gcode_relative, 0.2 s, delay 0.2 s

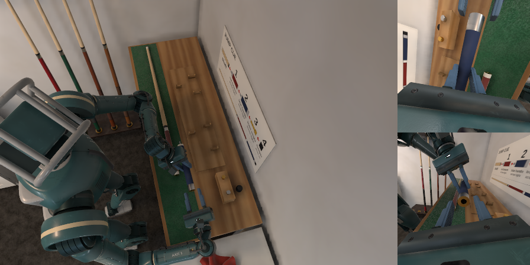R 436 -131 124, -1 100 -1, 94 1 34, 46. L 434 -13 124, 52 -20 -83, -85 -1 -53, 26. Base. Camera 325 -412 1217, 16 44 -88, 97 -25 5

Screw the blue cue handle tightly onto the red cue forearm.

T1 G91 G1 X-0.6 Y14.4 Z-0.1 A0.0 B0.0 C-0.2 S45.7
T2 G91 G1 X0.0 Y0.0 Z0.0 A0.0 B0.0 C0.0 S0.3
